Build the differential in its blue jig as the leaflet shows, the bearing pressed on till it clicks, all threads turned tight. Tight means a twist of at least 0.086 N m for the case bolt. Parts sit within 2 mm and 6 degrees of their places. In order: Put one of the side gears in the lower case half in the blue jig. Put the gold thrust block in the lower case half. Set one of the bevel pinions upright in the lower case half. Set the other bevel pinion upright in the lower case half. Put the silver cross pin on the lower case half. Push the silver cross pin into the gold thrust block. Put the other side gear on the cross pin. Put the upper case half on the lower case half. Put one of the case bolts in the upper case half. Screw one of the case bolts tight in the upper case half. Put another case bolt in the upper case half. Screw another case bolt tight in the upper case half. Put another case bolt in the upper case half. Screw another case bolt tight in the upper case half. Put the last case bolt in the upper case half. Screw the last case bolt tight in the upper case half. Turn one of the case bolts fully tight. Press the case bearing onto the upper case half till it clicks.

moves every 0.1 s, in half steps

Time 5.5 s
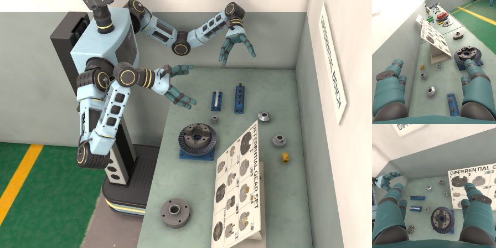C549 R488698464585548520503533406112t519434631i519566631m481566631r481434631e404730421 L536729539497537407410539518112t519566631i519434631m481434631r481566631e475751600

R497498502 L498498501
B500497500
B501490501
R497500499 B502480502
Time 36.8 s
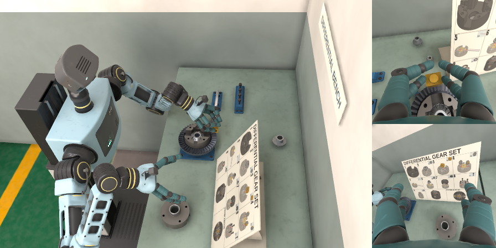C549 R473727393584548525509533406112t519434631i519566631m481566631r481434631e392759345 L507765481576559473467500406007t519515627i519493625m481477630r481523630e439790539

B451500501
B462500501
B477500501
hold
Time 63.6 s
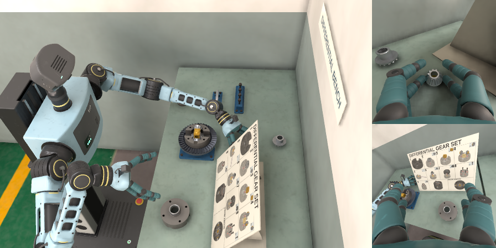C549 R457727395584548525509533406112t519434631i519566631m481566631r481434631e375759347 L542798474558537428422500437029t519523631i519478631m481476632r481525632e439772543

L496472501502498500500
L490442501502494502500r500492498
L478414503505490505500r500491498
L454400502511478511500m500509498e498466561
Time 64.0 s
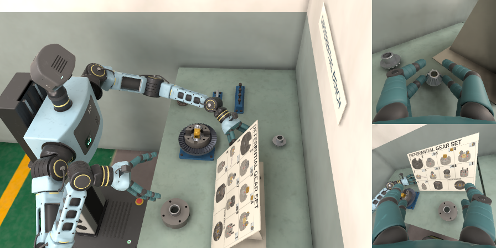C549 R457727395584548526509533406112t519434631i519566631m481566631r481434631e375759347 L541791474560539430424500435029t519523631i519477631m481475631r481525632e439769547

L432398501516464518500
L418406503521448525500m500510497r500490497
L412418503524432533500
L410432506525420539500r500489497
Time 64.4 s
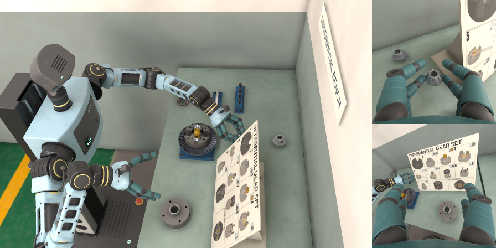C549 R457727395584548525509533406112t519434631i519566631m481566631r481434631e375759347 L529777474567554449440499420029t519523631i519477631m481476631r481525632e439764555

L414448507522412546500
L418460507519410550500m500511497
L424470504513410555500r500489497e550440407
L428478501508410558500e547416415
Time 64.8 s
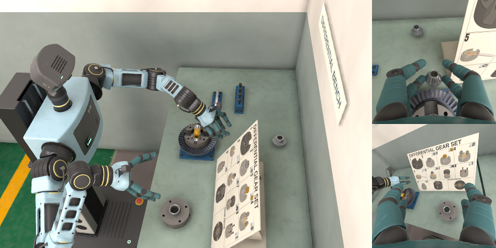C549 R457727395584548525509533406112t519434631i519566631m481566631r481434631e376759347 L517771476565575487483498402029t519523631i519477631m481476631r481524631e445758545

L432484503502410558500m500512497r500488497e541402426
L436488504494410559500e530402440
L440490506487412558500e522406451
L444492507481412555500m500513497r500487496e512416470
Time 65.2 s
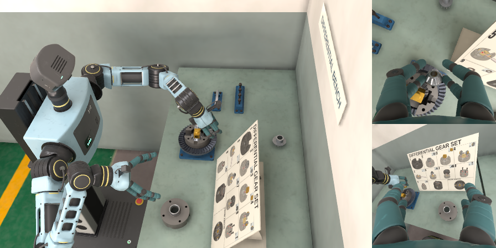C549 R457727395584548525509533406112t519434631i519566631m481566631r481434631e375759347 L507771477539592510531498405029t519523631i519477631m481476631r481524631e451744535

Re500498500 L446494507473412552500e507428489
Re500496500 L451498508466412549500e500440512
L453500510460412546500r500487496e496464531
L455504510457414540500m500514496e494494547
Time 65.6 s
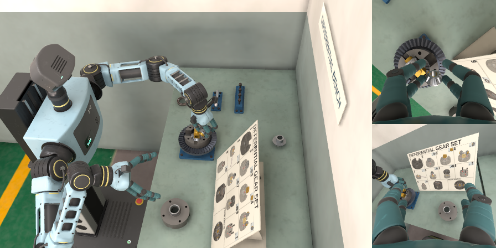C549 R457727395584548525509533406112t519434631i519566631m481566631r481434631e375759347 L498771478509599506572498430029t519523631i519477631m481475632r481524631e451734536

L455506510452416535500r500486496e488518564
L459508507453422528500m500515496
L465510509458432522500
L472508506464444515500m500515495
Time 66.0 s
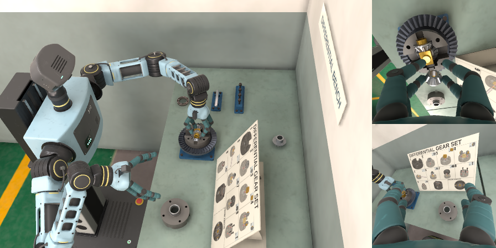C549 R457727395584548526509534406112t519434631i519566631m481566631r481434631e375759347 L492772478496598483595498468029t519523631i519477631m481476632r481524631e449738547

L478506505473460510500m500516495
L486504504481474507500r500485496
hold
Lm500516495
